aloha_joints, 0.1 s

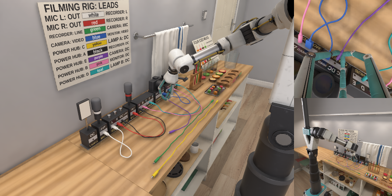R joints 52 57 -84 97 45 -61 -37, 595 -386 36, 29 -12 -95, 2 99 -12, 4, tips 0 -17 198, 4 2 199, -4 2 199. Torso joints 464. Base. Camera 48 555 600, 52 -72 -46, -81 -59 0
[0.900, 0.992, -1.468, 1.685, 0.791, -1.064, -0.648, 0.02, 0.000, -0.017, 0.198, 0.004, 0.002, 0.199, -0.004, 0.002, 0.199, 0.464, 0.000, 0.000, 0.000]

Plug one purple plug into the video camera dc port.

[0.897, 0.994, -1.467, 1.685, 0.782, -1.058, -0.642, 0.08, 0.000, -0.003, 0.194, -0.015, -0.009, 0.189, 0.016, -0.009, 0.189, 0.464, 0.000, 0.000, 0.000]
